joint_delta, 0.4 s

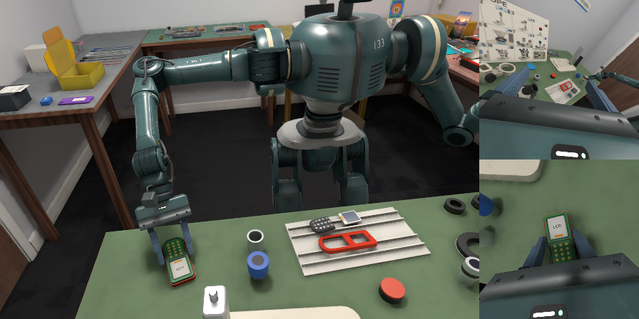R joints 96 96 -116 102 -84 33 -17, 442 -488 28, 59 18 -79, 29 -96 0, 53. L joints 10 32 39 140 -86 84 3, 365 249 292, 67 -72 -19, -67 -69 25, 110. Torso joints 431. Base. Camera 871 -359 567, -82 5 -58, 10 99 -5

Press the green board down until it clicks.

R502499509503495511509463 B500500500
